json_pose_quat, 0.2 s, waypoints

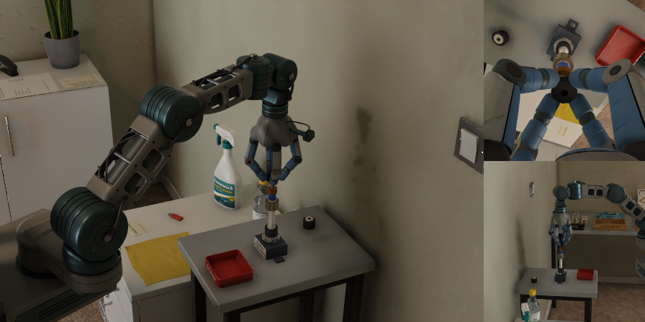R 551 -186 221, 0 0 -100, -78 63 0, 23, tips 0 -21 156, 21 0 156, 0 21 156, -21 0 157. Base. Camera -509 -1151 1028, 62 63 -47, 71 -70 1
{"arm": {"position": [0.551, -0.186, 0.221], "rotation": [0.000, 0.430, -0.903, -0.002], "gripper": 0.023, "thumb": [0.000, -0.021, 0.156], "index": [0.021, 0.000, 0.156], "middle": [0.000, 0.021, 0.156], "ring": [-0.021, 0.000, 0.157]}, "base": [0.000, 0.000, 0.000]}

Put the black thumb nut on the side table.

{"arm": {"position": [0.552, -0.198, 0.238], "rotation": [0.000, 0.429, -0.903, -0.002], "gripper": 0.008, "thumb": [0.000, -0.014, 0.153], "index": [0.009, -0.002, 0.150], "middle": [0.001, 0.009, 0.150], "ring": [-0.007, -0.002, 0.151]}}
